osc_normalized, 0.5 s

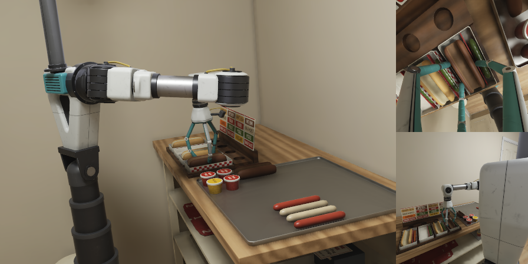R 428 -201 47, 3 2 -100, -100 -2 -3, 70, tips 0 -41 199, 40 22 200, -34 18 199. Base. Camera -625 -1296 504, 67 71 -23, 71 -70 -10

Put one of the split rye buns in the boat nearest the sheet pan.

[-0.002, 0.002, 0.028, 0.000, 0.000, 0.000, 0.02, 0.000, -0.031, 0.000, 0.013, 0.010, 0.001, -0.048, 0.037, 0.004, 0.000, 0.000, 0.000]
